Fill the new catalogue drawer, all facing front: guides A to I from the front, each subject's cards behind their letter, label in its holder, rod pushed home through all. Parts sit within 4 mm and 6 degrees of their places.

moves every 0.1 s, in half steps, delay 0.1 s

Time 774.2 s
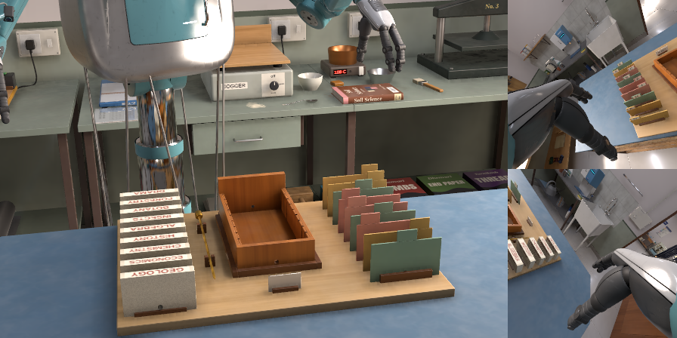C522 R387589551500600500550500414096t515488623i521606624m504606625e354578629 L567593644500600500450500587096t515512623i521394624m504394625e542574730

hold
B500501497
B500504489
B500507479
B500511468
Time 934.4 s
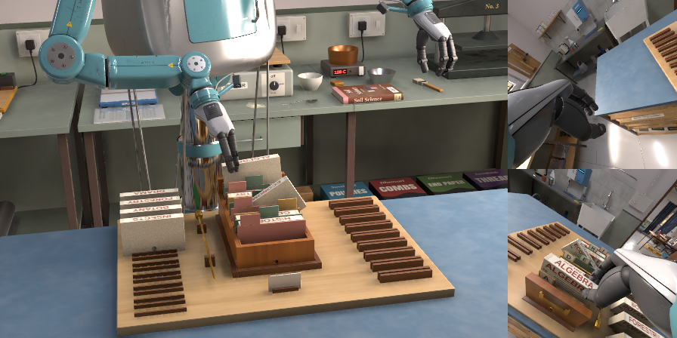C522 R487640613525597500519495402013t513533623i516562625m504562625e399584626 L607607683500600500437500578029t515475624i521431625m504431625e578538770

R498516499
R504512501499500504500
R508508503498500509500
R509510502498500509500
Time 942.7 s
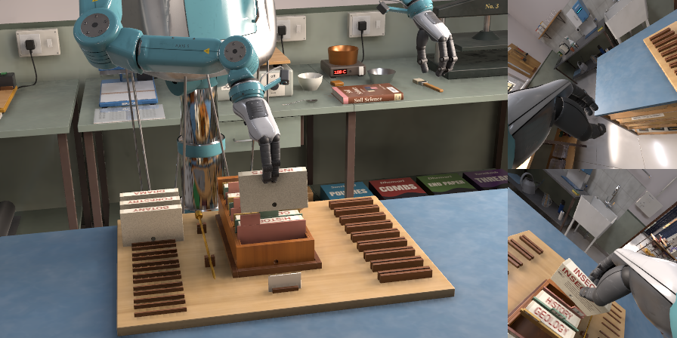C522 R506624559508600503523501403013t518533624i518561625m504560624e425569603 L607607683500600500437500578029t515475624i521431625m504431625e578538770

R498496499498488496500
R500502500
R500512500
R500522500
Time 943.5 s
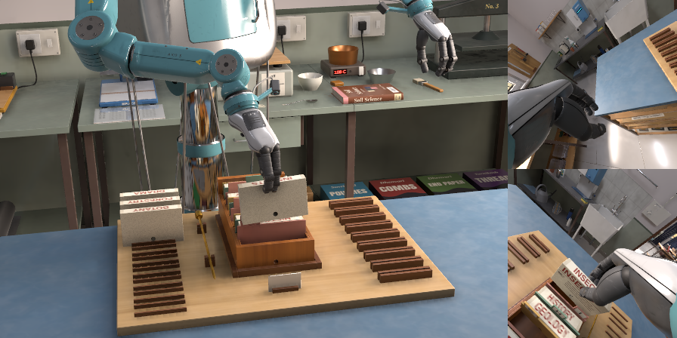C522 R506630559511599503532499405013t518533624i518561625m504560624e423571604 L607607683500600500437500578029t515475624i521431625m504431625e578538770

R499530502
R499526502
R500518500
R500508500
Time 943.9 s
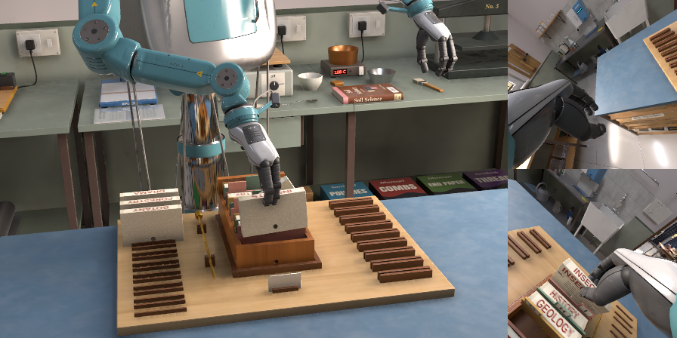C522 R505636559510599503532499405013t518533624i518561625m504560624e425572606 L607607683500600500437500578029t515475624i521431625m504431625e578538770

R500502500
R500500500
hold
hold
R500506500498500499500
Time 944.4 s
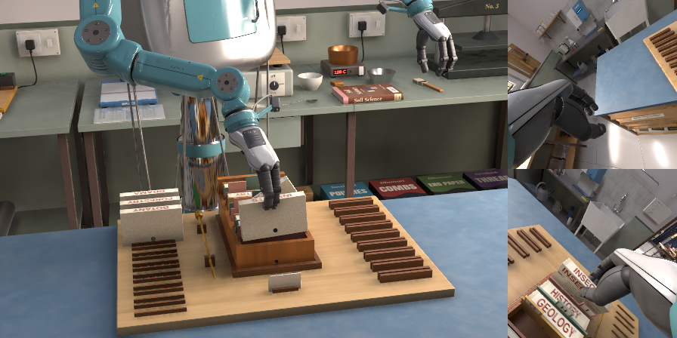C522 R505638559511599502532499405013t518533624i518561625m504560624e425573606 L607607683500600500437500578029t515475624i521431625m504431625e578538770

R497512500
R496514499498500499500
R494512498
R496516499
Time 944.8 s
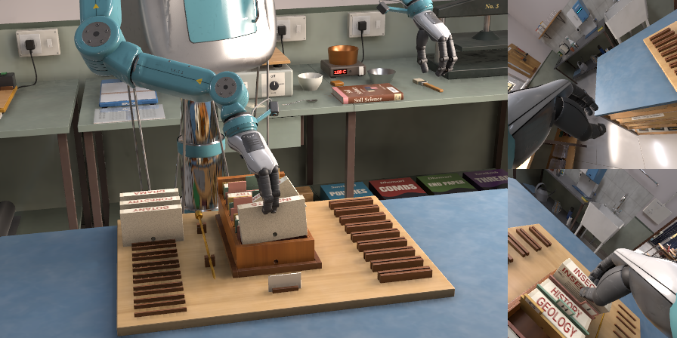C522 R505640559511599501532498405013t518533624i518561625m504560624e425573607 L607607683500600500437500578029t515475624i521431625m504431625e578538770

R499518502
R503518502499500504500
R507518500498500509500
R509520502497500510500
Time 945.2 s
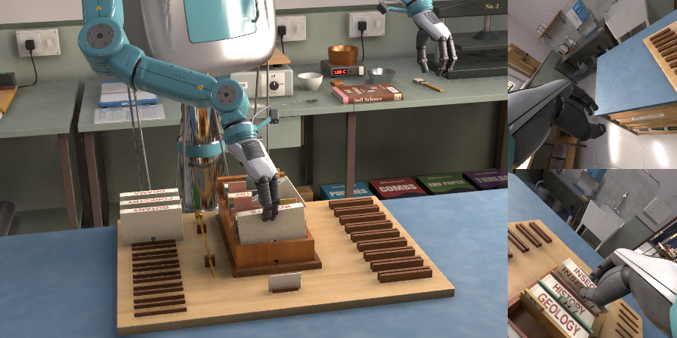C522 R505644559509600501532498405013t518533624i518561625m504560624e426574608 L607607683500600500437500578029t515475624i521431625m504431625e578538770

R506520502498500509500
R504514501
hold
hold
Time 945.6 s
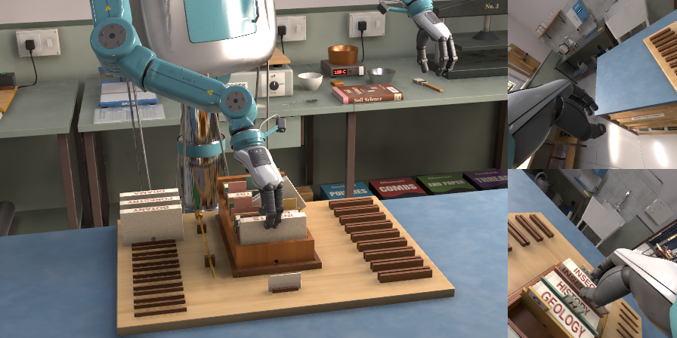C522 R506648559504600500532499405013t518533624i518561625m504560624e432575609 L607607683500600500437500578029t515475624i521431625m504431625e578538770

R500500500
hold
hold
Rt502527488i501481492m500492496
Rt501510497i500493498m500497499
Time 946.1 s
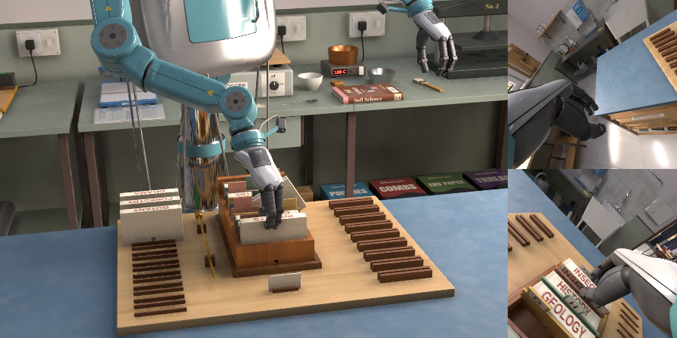C522 R506648559504600500532499405013t518533624i518561625m504560624e432575609 L607607683500600500437500578029t515475624i521431625m504431625e578538770

R499494502t500499500i500501500m500501500
R498484503t500499500i501501500m500502500e490494490
R498462503t500499500i501502500m500502500e480488483
R490444503t500499500i500502500m500502500
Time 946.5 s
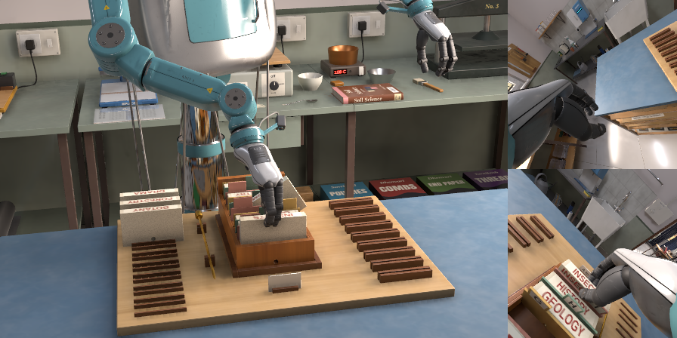C522 R506646560505600500532499405017t519531625i517563625m504562625e431574609 L607607683500600500437500578029t515475624i521431625m504431625e578538770

R459456522500504503500t499495500i501504500m500504500
R425478542500506503500t498496500i502502500
R405496552500508503500t497497500m501503501
R401506554500508503500i502500500
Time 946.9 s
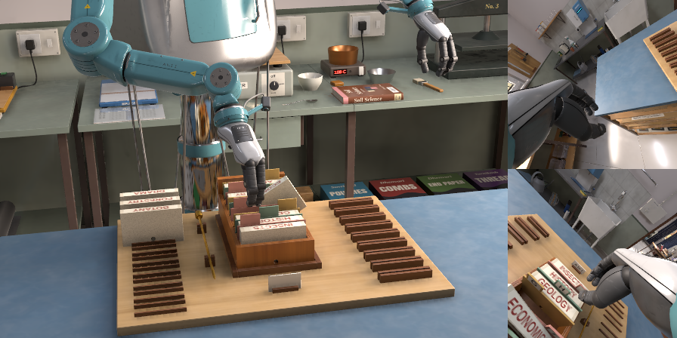C522 R495637565504600499529498404024t517527624i519566625m503566624e419574607 L607607683500600500437500578029t515475624i521431625m504431625e578538770

R403510555500508503500e408494514
R404510556500508503500e412486512
R404510556502508504500
R403510555502508504500
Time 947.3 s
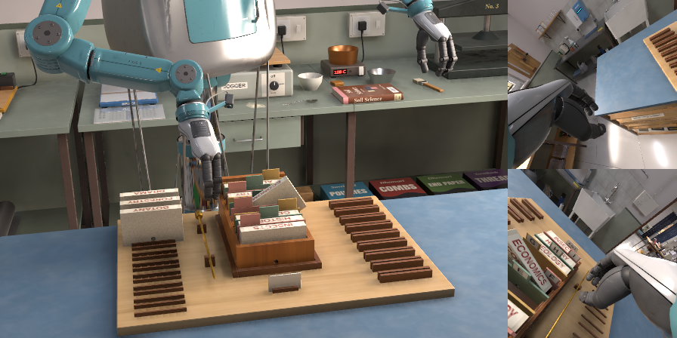C522 R475639577502600499523499403025t516527624i521566625m504567625e399573610 L607607683500600500437500578029t515475624i521431625m504431625e578538770

R404510553500508503500
R409516550500506503500
R437542535502504501500
R469566519502504501500
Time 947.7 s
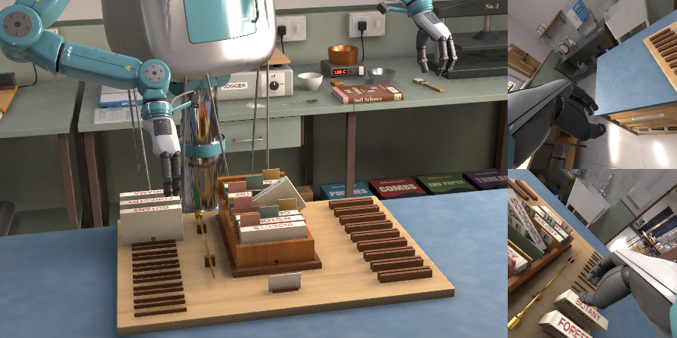C522 R455642588500600499519499402025t516527624i521566625m504567625e383568614 L607607683500600500437500578029t515475624i521431625m504431625e578538770

R490566507
R497548500e514516508
R499526502
hold
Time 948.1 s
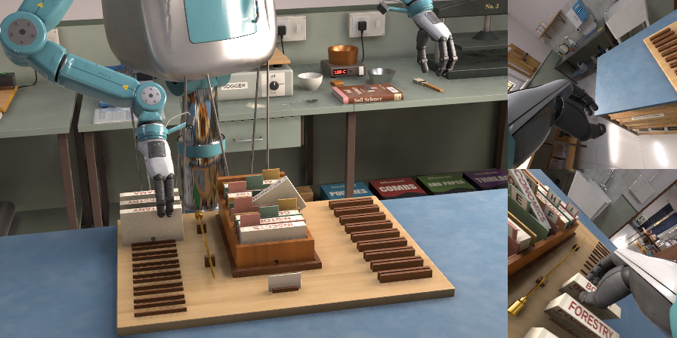C522 R453654589500600500517500401025t516527624i521566625m504567625e383571618 L607607683500600500437500578029t515475624i521431625m504431625e578538770

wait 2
Rt499503500i500498500m500497500
Rt499505500i500495500m500495500
Rt500505500m500495500
Rt500505500i500495500m500494500
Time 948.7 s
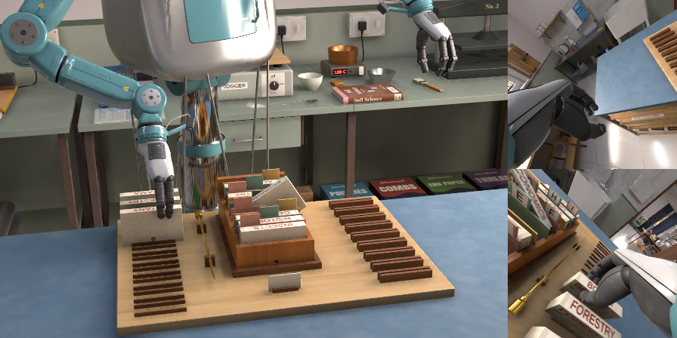C522 R453654590500600500517500401022t515528624i521565625m504565626e383572618 L607607683500600500437500578029t515475624i521431625m504431625e578538770

Rt501506498i500496499m500498499
Rt502520493i500488496m500494497
Rt504533485i499480491m500490494
Rt504536483i499477490m500487494
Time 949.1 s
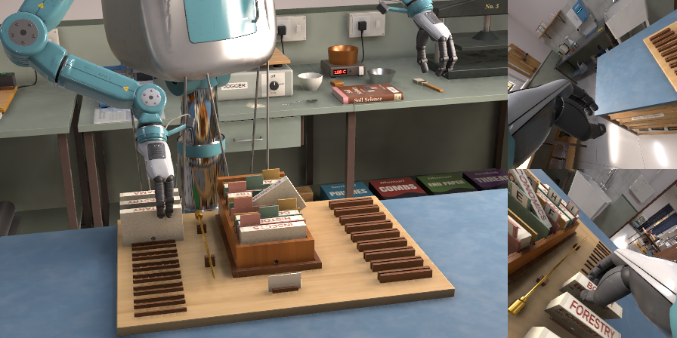C522 R452654590500600500517500401015t515531624i521561625m504562626e383572618 L607607683500600500437500578029t515475624i521431625m504431625e578538770

Rt505536483i499476489m500486494
hold
hold
R500500500m501487494
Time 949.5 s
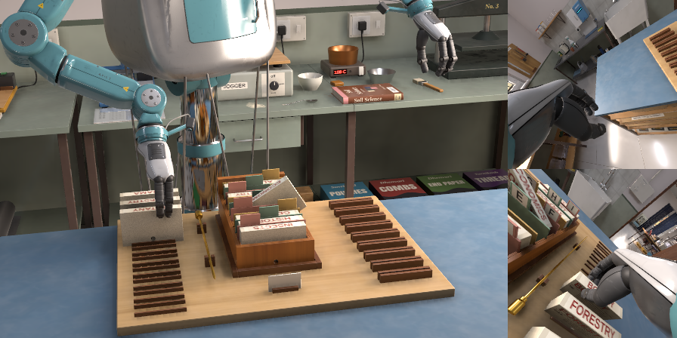C522 R453654590500600500517500401013t515532624i518561625m503561625e383572618 L607607683500600500437500578029t515475624i521431625m504431625e578538770

hold
Rt507536483
hold
Rt508536483
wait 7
R500470500
R502438501
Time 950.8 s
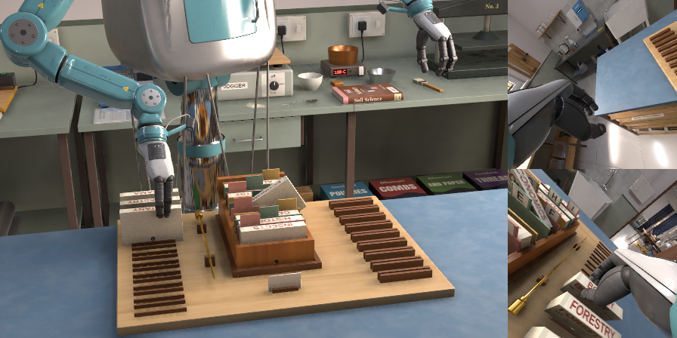C522 R453654590500600500518500402013t515532624i516561625m503561625e383572618 L607607683500600500437500578029t515475624i521431625m504431625e578538770

R507410500
R516398502
R534396508e509482474
R552408513500500503500e532502476
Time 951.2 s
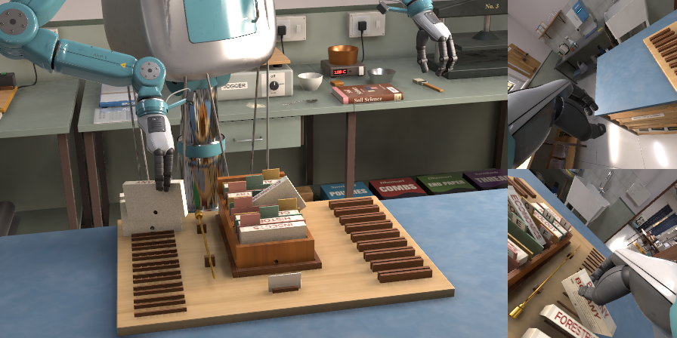C522 R454637590500600500517500401011t522533624i516561625m503557624e380566615 L607607683500600500437500578029t515475624i521431625m504431625e578538770

R575432523t497535483e567534487
R594458531501500506500t493535483e594556497
R603480539501500508500m501492496e615562505
R606490541501500508500e625552510
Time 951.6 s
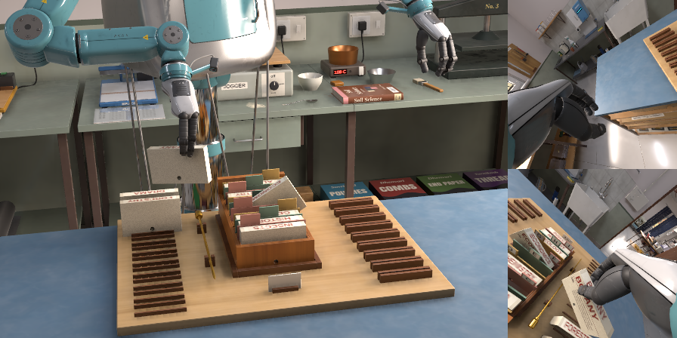C522 R469623594498600500517500401010t523534624i515561625m503557623e392571612 L607607683500600500437500578029t515475624i521431625m504431625e578538770

R606494541500500507500t495536482e625542515
R605494540500500507500e623530518
R602496540500500507500e619518523
R596500538501500506500e610506526
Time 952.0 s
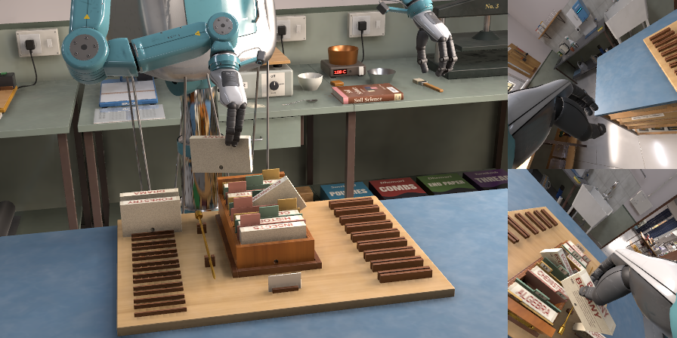C522 R491621603492600500517502401011t520534624i515562625m503558624e418581615 L607607683500600500437500578029t515475624i521431625m504431625e578538770

R571514528499500504500
R541526515
R515522506
hold
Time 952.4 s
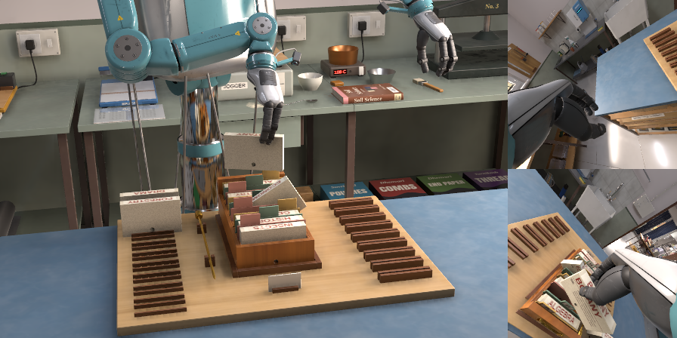C522 R506624609488599500517502401011t520534624i515562625m503558624e436582620 L607607683500600500437500578029t515475624i521431625m504431625e578538770

hold
R500500500
hold
hold
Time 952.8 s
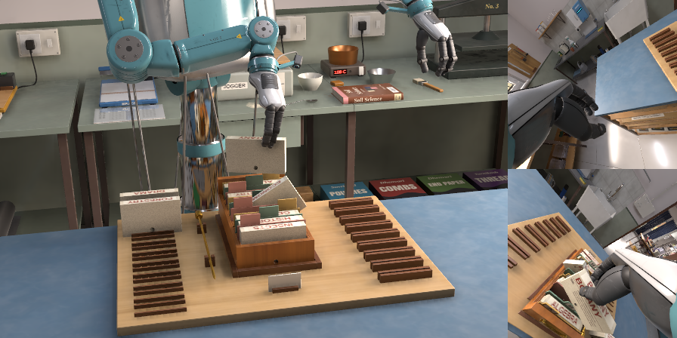C522 R507625609489599500517502401011t520534624i515562625m503558624e436582620 L607607683500600500437500578029t515475624i521431625m504431625e578538770

R500500500502488504500
R500498500502476507500
R500498500500470507500
R500498500500468507500
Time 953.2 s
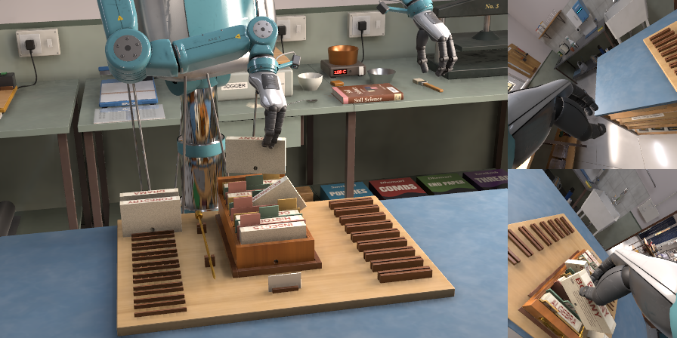C522 R507625609487599500525503403011t520534624i515562625m503558624e435581619 L607607683500600500437500578029t515475624i521431625m504431625e578538770

R500498500502470507500
R500498500502472507500
R500500500501482506500
hold
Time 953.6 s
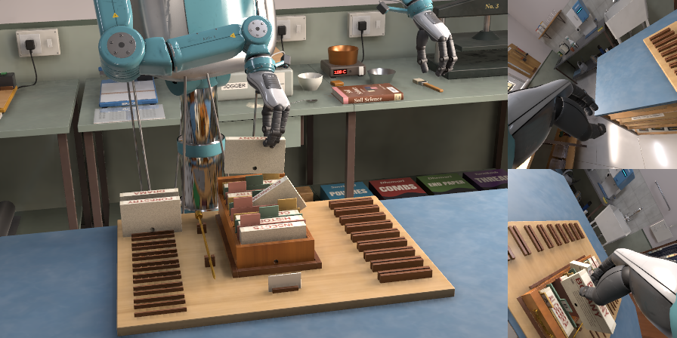C522 R507625609482598497545506411011t520534624i515562625m503558624e432579615 L607607683500600500437500578029t515475624i521431625m504431625e578538770

R500510500500500500500
R500520500
R499528502e497502500
R500530500
